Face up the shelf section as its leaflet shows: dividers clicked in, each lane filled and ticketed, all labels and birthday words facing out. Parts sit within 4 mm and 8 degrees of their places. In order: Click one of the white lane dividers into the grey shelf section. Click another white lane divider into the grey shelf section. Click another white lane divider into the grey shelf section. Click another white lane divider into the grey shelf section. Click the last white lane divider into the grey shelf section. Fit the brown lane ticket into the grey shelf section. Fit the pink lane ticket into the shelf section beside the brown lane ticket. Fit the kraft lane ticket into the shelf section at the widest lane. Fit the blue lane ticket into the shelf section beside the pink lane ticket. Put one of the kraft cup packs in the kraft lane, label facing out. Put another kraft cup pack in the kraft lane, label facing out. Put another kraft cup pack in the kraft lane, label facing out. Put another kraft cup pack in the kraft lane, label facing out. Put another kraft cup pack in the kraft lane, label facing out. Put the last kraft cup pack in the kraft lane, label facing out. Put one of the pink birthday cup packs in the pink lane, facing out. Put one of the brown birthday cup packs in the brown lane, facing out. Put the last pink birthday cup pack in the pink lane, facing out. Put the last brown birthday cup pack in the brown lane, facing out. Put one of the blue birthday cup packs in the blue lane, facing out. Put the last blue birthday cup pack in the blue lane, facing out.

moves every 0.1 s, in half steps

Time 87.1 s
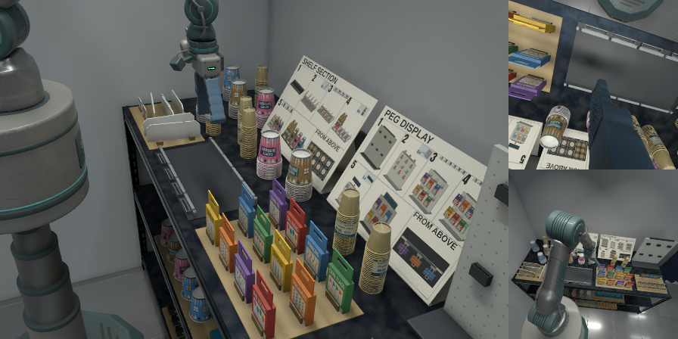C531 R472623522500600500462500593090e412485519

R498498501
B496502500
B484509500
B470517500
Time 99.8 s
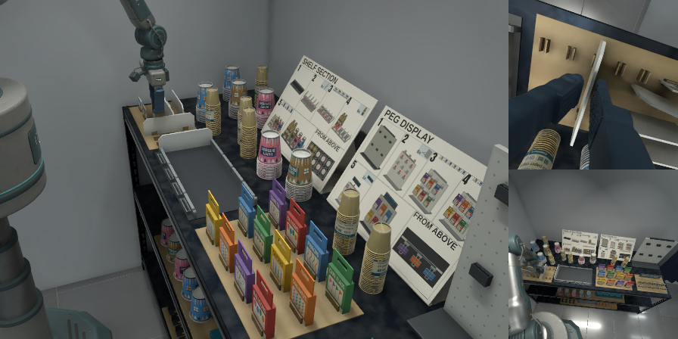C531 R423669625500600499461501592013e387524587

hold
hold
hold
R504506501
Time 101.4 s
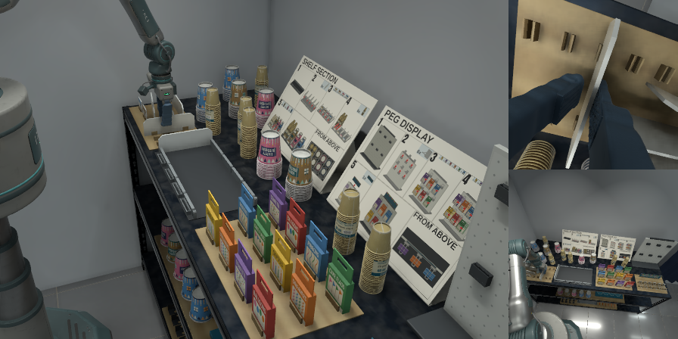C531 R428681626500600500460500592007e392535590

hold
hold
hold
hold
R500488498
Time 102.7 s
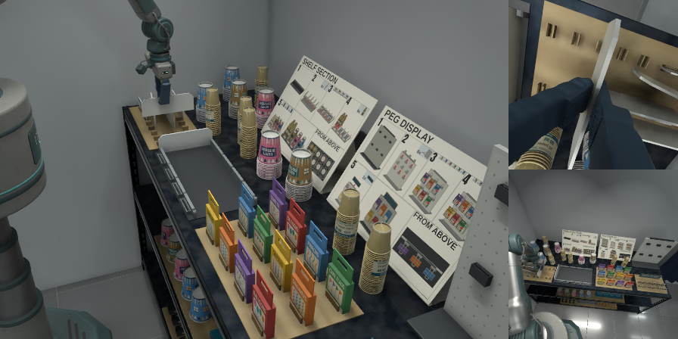C531 R428663626500600500460500592003e388522585

hold
hold
R503496486
R509496471
R516496442
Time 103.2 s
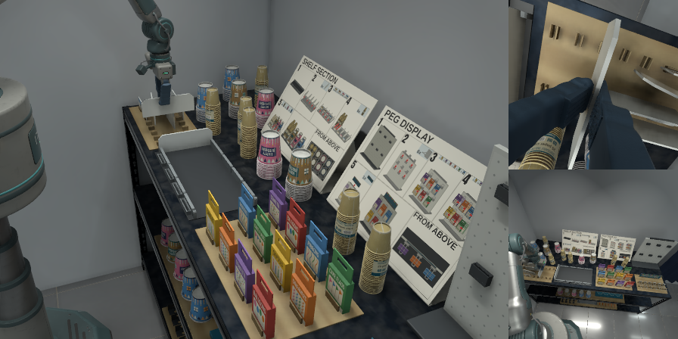C531 R429663624500600500460500592003e388521584

R524496419500502500500
R531496398
R533498387
R534498383500500500500
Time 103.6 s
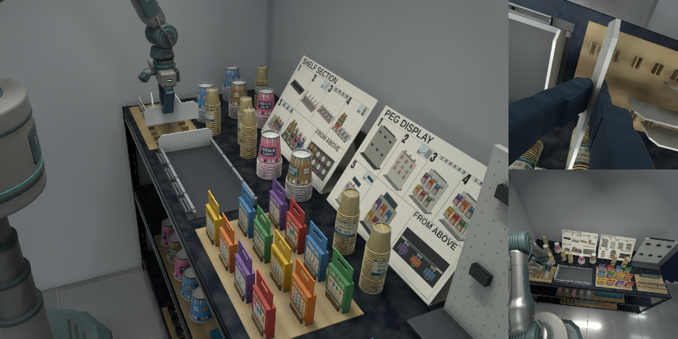C531 R435663605500600501461499592003e394517574

R534498383
R534498383
R534504383
R532520393500502500500
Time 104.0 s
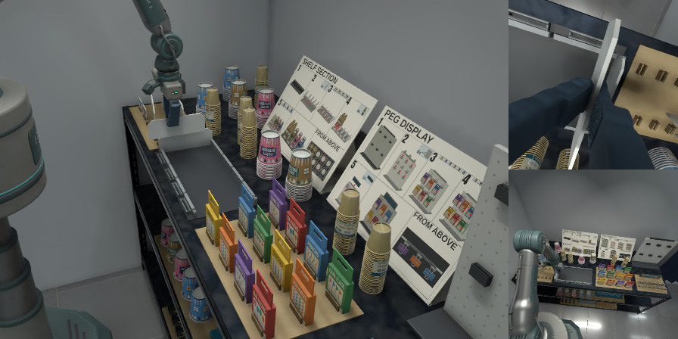C531 R442663582500600501461499592003e401514560

R527536406
R518538432
R512530458
R504514482
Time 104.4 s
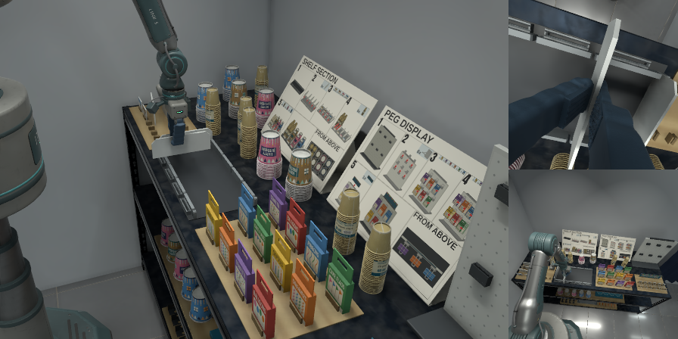C531 R446671567499600502462498592003e409519552

hold
R498498500
hold
hold
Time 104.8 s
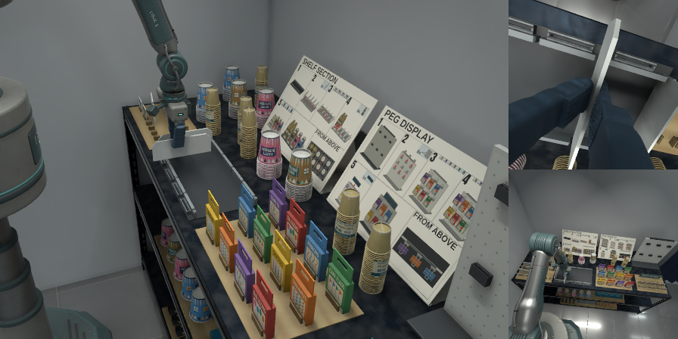C531 R446672566499600501462499592003e409520552

hold
hold
R498498501
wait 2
R498496500
hold
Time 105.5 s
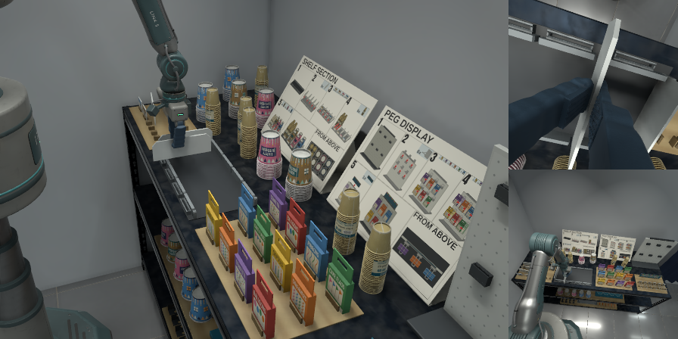C531 R446671566499600501462499592003e409520552

R507500504
R522506509
R537510515
R543510519499500498500
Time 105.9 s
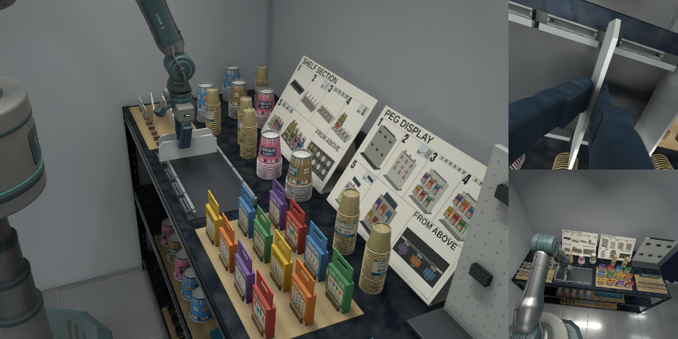C531 R452673569499600501462499592003e410523553

R536508515
R519504509
R508504502
R502510500
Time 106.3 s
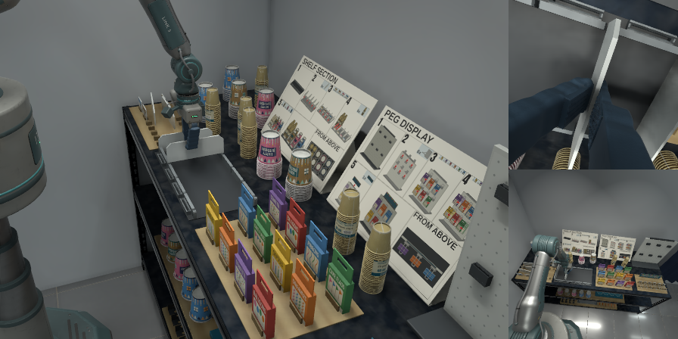C531 R456675570500600500462500592003e412526554

R500518500
R498526500
R496528499
R498524500
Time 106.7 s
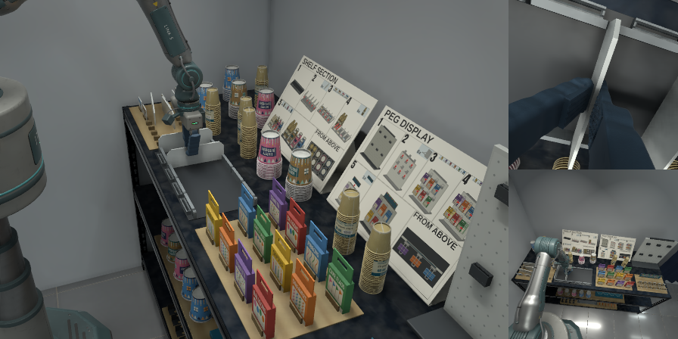C531 R456681570500600500462500592003e414531555

R498516500
R498514500
R498516501
hold
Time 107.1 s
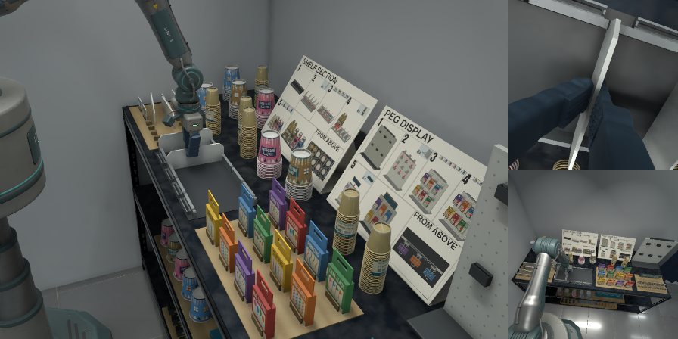C531 R456681570500600500462500592003e414532555

hold
R498504500
R498494500
R498490500
hold
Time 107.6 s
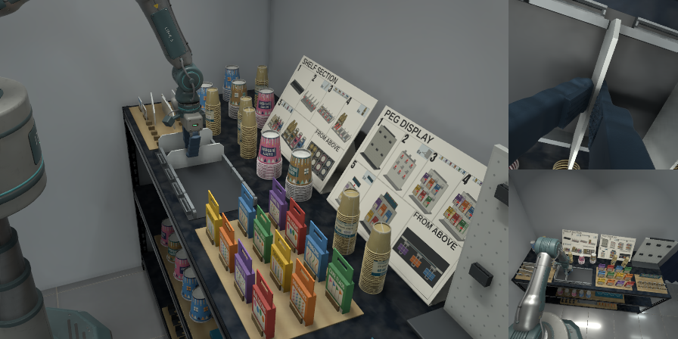C531 R456681570500600500462500592003e414532555

hold
R498490500500500500510
R498490500500500500507
hold
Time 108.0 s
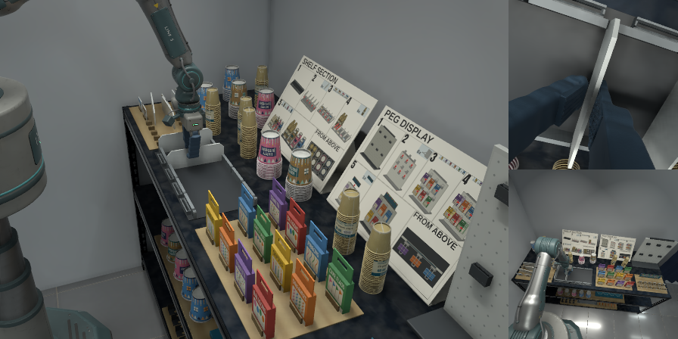C531 R456681570500600500462500592013e414532555

hold
R496496499
R498486501
R498470501
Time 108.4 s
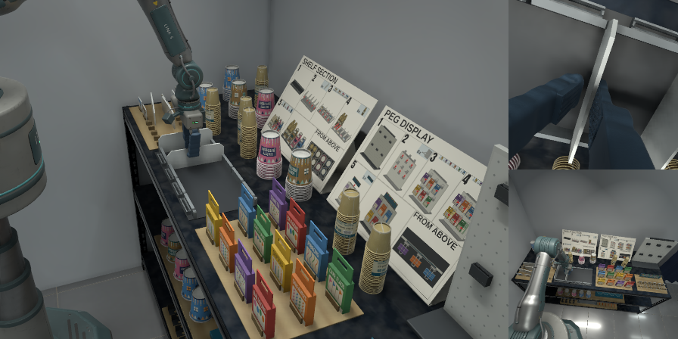C531 R456679570500600500462500592013e414530555

R498450501
R495442503500498500500
R490454516500490500500
R484476533500480500500
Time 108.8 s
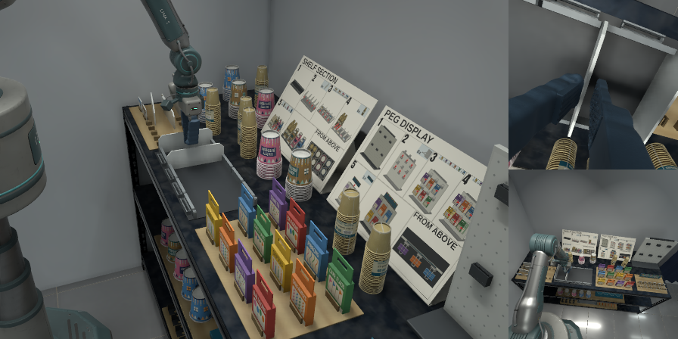C531 R455669573500600500458500591013e410523554

R475492562500462500500
R467496585500448500500
R459498603500436500500
R455498611500432500500
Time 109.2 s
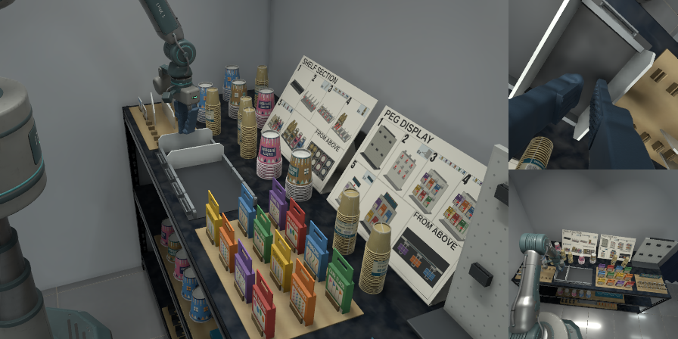C531 R448669591500600500427500568013e405523564

R454498614500430500500
R456498615500430500500
R456498615502428500500
R456496615501428502500
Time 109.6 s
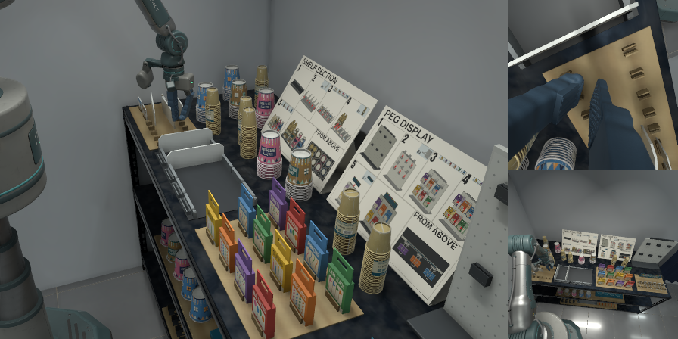C531 R440669615500600500403500524013e397526578

R454496612501430502500
R457496611502432500500
R459498603502436500500
R464498590502444500500
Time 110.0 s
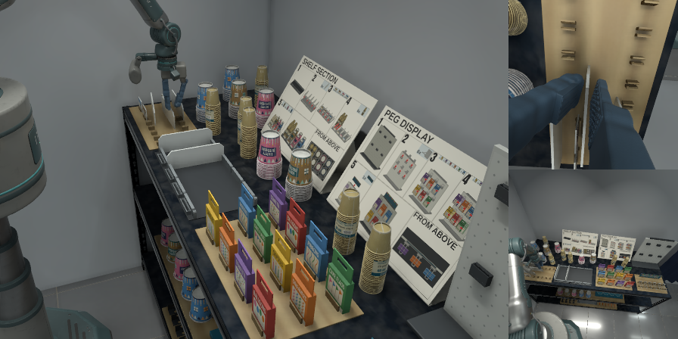C531 R431669637500600500403499477013e389531590

R474498566502458500500
R484496539502474500500
R492496517502488499500
hold
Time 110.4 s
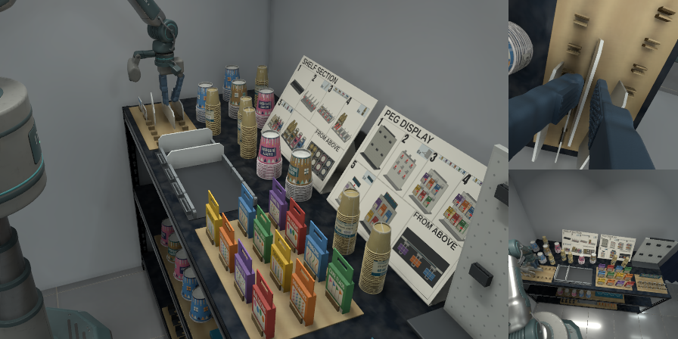C531 R428669645500600500408500460013e386535594

hold
hold
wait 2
R501496496
hold
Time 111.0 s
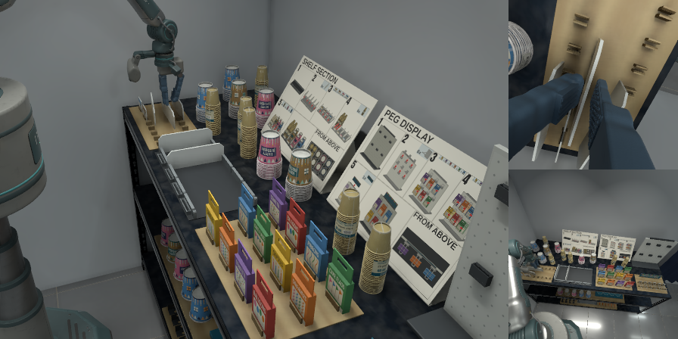C531 R429669645500600500408500461013e386535594

hold
R499498496
hold
hold
R495506503
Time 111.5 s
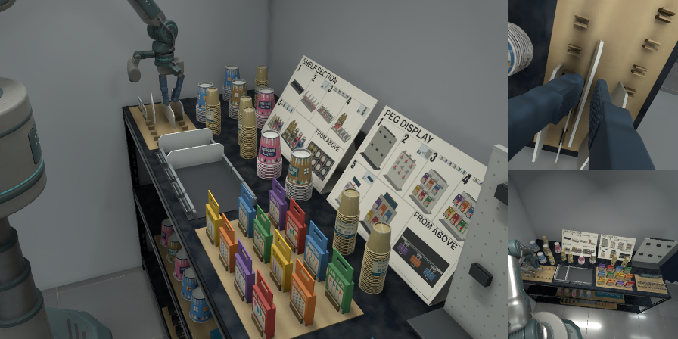C531 R429669645500600500408500461013e386535594

R492516508498500501500
R490534514
R491544519500500500500
R490544516
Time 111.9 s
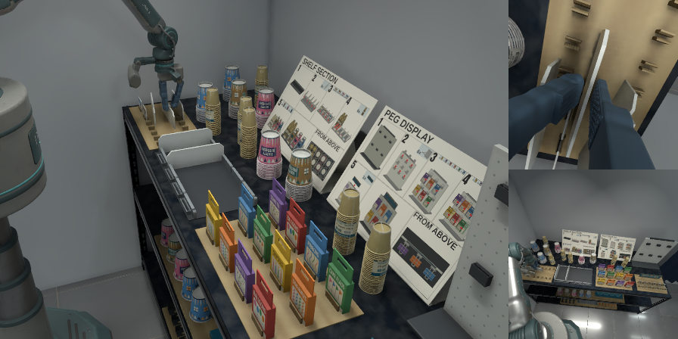C531 R427677648499600499408499461013e386541597

R493532511
R499518506
R503508503
hold
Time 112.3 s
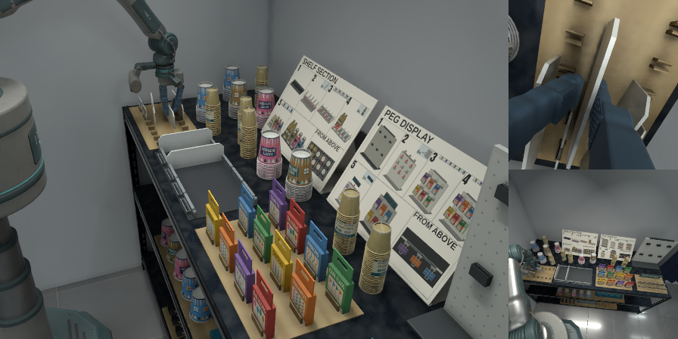C531 R427681650500600500408499461013e386546599

hold
hold
R499498498500500500487
hold
hold
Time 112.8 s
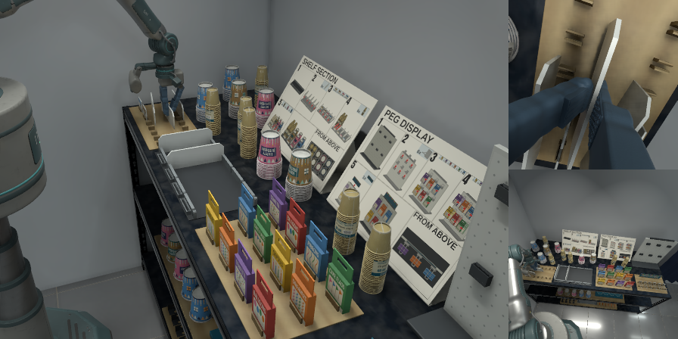C531 R427681650499600499408499461003e386547599

hold
hold
hold
R499488498
R499472498
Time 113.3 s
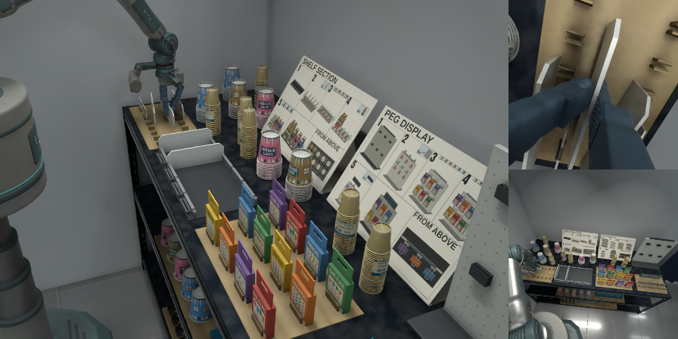C531 R427680650500600500408499461003e386546599

R500448498
R499422496
R499418496
R499432498
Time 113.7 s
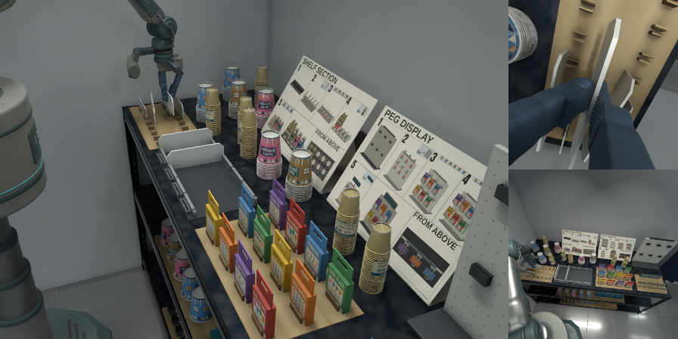C531 R427666650500600500408500461003e384536596

R499460498
hold
R499494498
hold
hold
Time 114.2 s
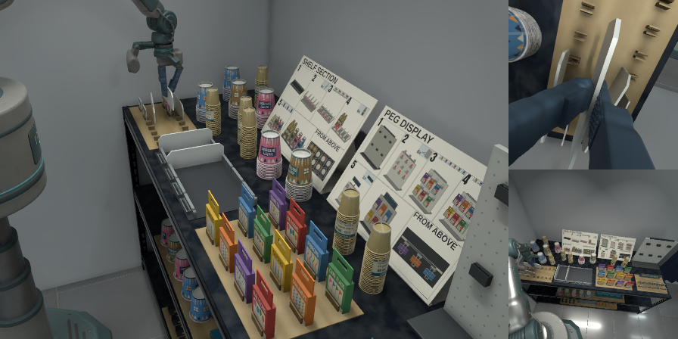C531 R427663650499600499408499461003e384533595

hold
R502486484500506500500
R508476467500514500500
R517476436502526500500
R522488409500538500500
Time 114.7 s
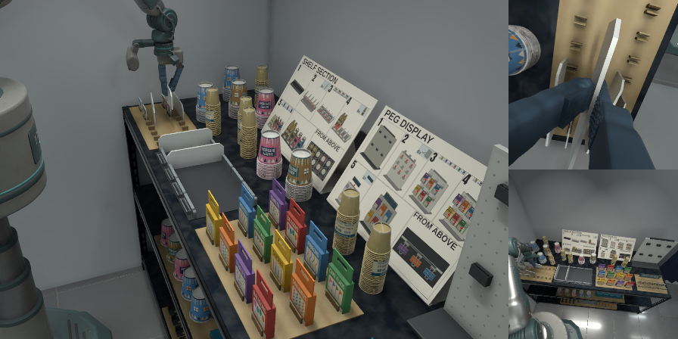C531 R429660644500600500405499470003e385528592

R529496388500546500500
R531496380500552500500
R532496374500554500500
R530496374498554500500
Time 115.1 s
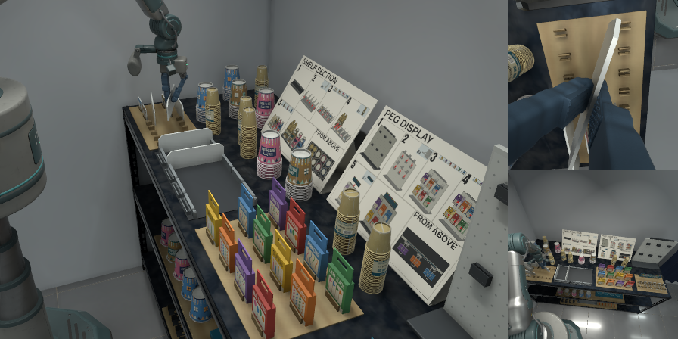C531 R435660620499600501400499505003e391520580

R530498374498554500500
R532498374498554500500
R532498374498554500500
R532496374498554500500
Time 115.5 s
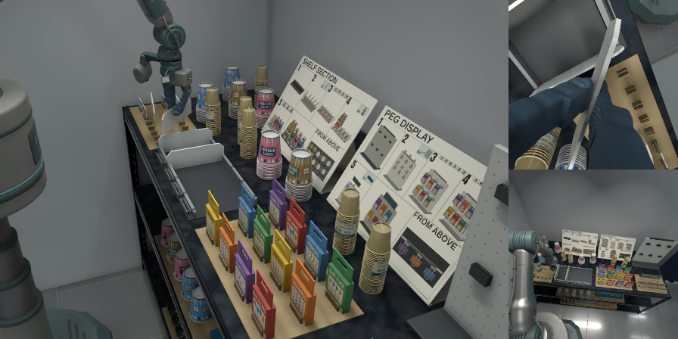C531 R442660595500600500409499542003e398515567

R530496374498554500500
R530498374500554500500
R532502376498552500500
R533510378498552500500
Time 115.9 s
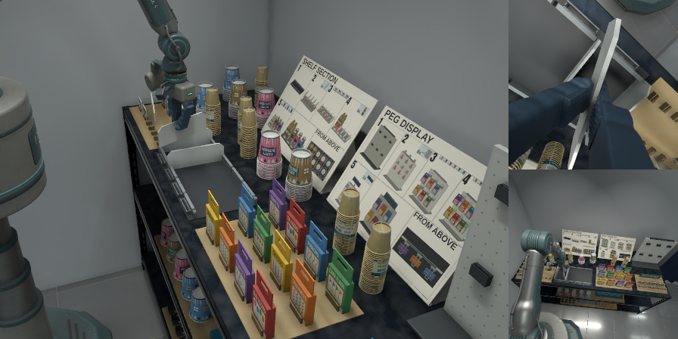C531 R448660569499600501432499573003e404513552

R530532386498550500500
R525550397498544500500
R518552424498532500500
R511538453499520498500
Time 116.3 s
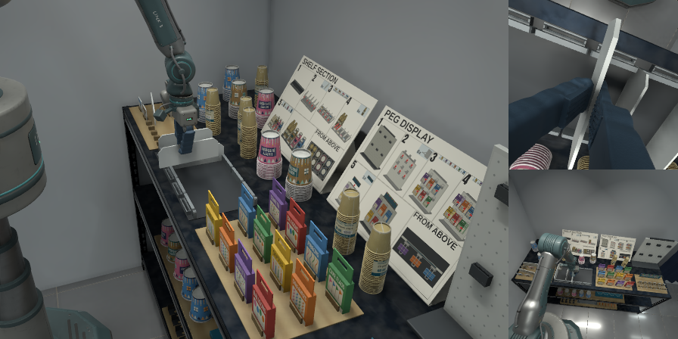C531 R454669549499600500458499591003e412519540

R505518481
hold
R498498501500500500500
hold
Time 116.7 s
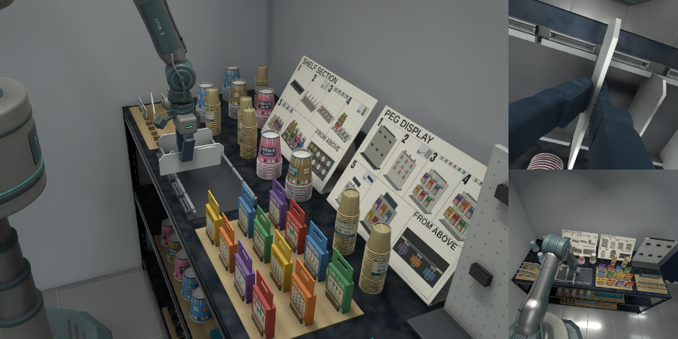C531 R455672546500600500461500592003e414521539

R498498500
hold
hold
R498496501
R495496503
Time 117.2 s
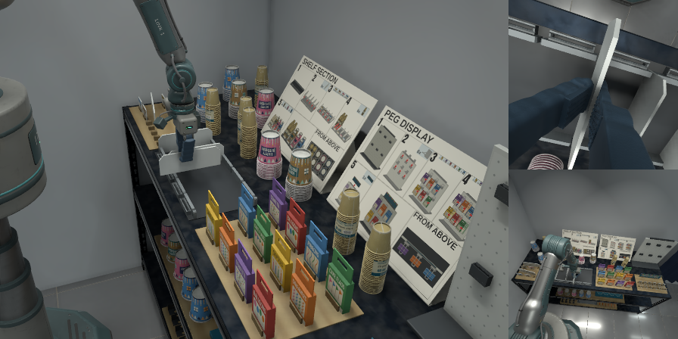C531 R455672546500600500462500592003e414521538

hold
hold
hold
R517504508
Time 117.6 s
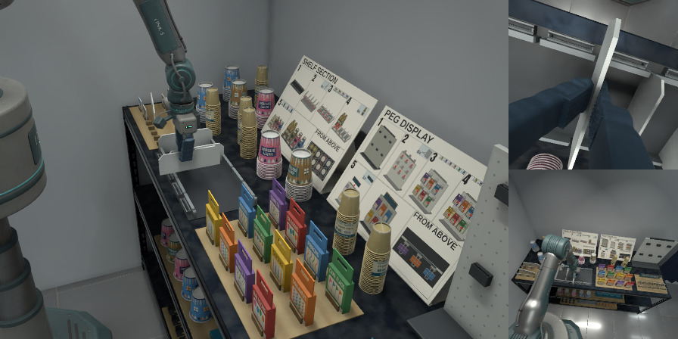C531 R454672546500600500461500592003e414521539

R533510516
R542512520
R539510520
R528506513
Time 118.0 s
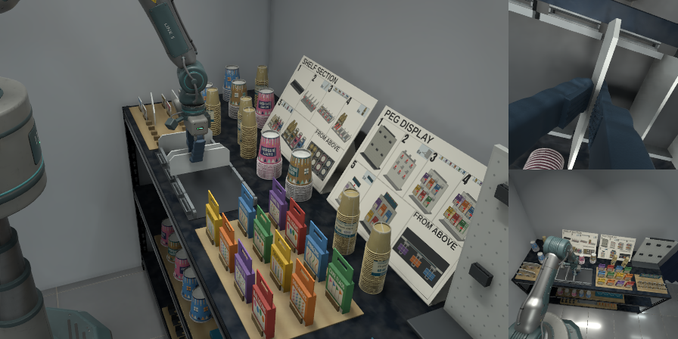C531 R462674550499600500461500592003e416526540

R513504507
R503506503
R500512502
R498522500
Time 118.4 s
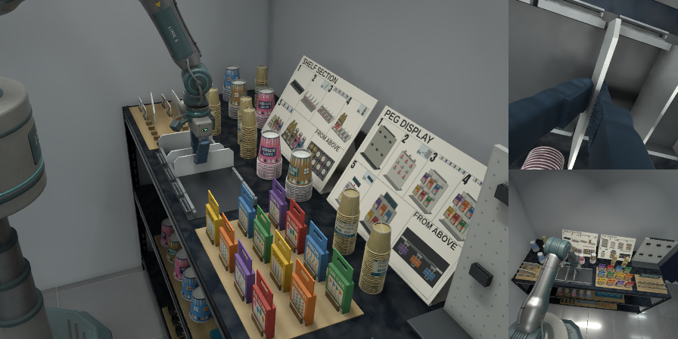C531 R464676551499600500461500592003e417529541

R498528500
R498528501500500500500
R498520501
R498514501
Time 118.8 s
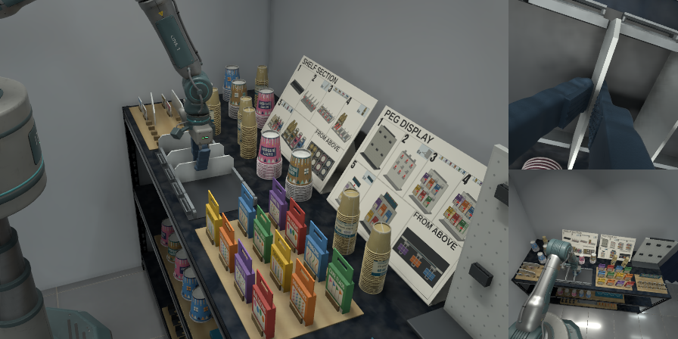C531 R464682550499600500462500592003e419533541

R498516501
hold
hold
R498504501
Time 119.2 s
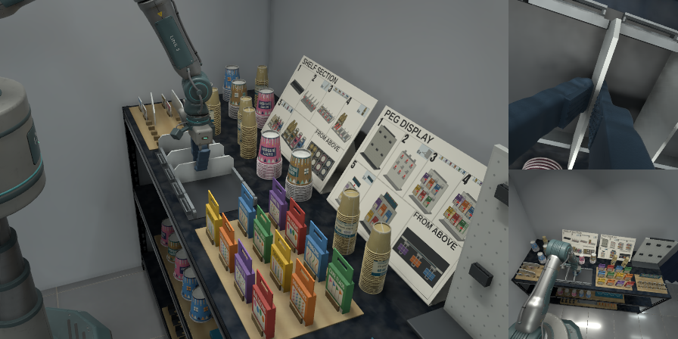C531 R464682550500600500462500592003e419534541

R498494501
R498492501
hold
hold
R498492501500500500510
